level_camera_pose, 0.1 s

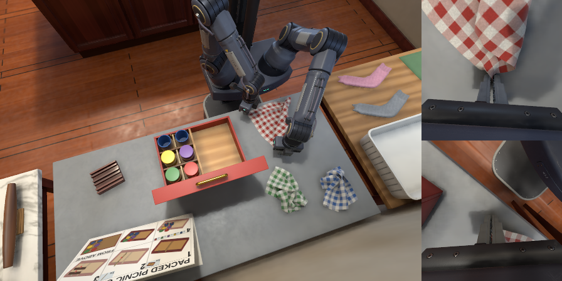R 157 910 521, 0 100 0, 47 0 88, 2. L 304 918 316, 0 100 0, 99 0 -11, 5. Base. Camera 1730, -2 93 38, 100 2 0
R539727380500600500547500588002 L576730329500600500599500489005 B500500500

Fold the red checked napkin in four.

R539727380500600500547500588000 L576730329500600500599500489000
